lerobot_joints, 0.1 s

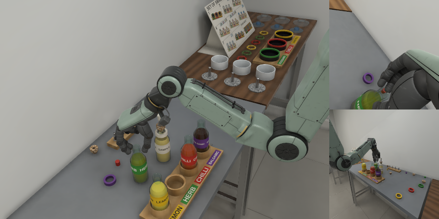R joints -24 8 112 6 -84 -9, 546 249 142, 0 0 -100, 83 56 0, 30, tips 20 30 149, 30 80 150, 8 79 150, -14 49 80. Torso joints 763. Base. Camera -27 702 810, 56 -58 -59, -75 -66 -6
{"j1.pos": -23.7, "j2.pos": 8.4, "j3.pos": 112.3, "j4.pos": 6.1, "j5.pos": -84.3, "j6.pos": -8.9, "grip.pos": 26, "thumb_x.pos": 19.8, "thumb_y.pos": 30.4, "thumb_z.pos": 148.5, "index_x.pos": 30.5, "index_y.pos": 80.0, "index_z.pos": 149.6, "middle_x.pos": 8.1, "middle_y.pos": 78.7, "middle_z.pos": 149.5, "ring_x.pos": -13.5, "ring_y.pos": 48.7, "ring_z.pos": 79.7, "t1.pos": 762.6, "forward.pos": 0.0, "left.pos": 0.0, "turn_left.pos": 0.0}

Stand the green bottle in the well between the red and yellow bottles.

{"j1.pos": -23.7, "j2.pos": 8.4, "j3.pos": 112.4, "j4.pos": 6.0, "j5.pos": -84.3, "j6.pos": -8.9, "grip.pos": 20, "thumb_x.pos": 19.8, "thumb_y.pos": 34.4, "thumb_z.pos": 148.5, "index_x.pos": 30.5, "index_y.pos": 76.0, "index_z.pos": 149.6, "middle_x.pos": 8.1, "middle_y.pos": 74.7, "middle_z.pos": 149.5, "ring_x.pos": -13.5, "ring_y.pos": 48.8, "ring_z.pos": 79.1, "t1.pos": 762.6, "forward.pos": -0.1, "left.pos": 0.0, "turn_left.pos": 0.0}
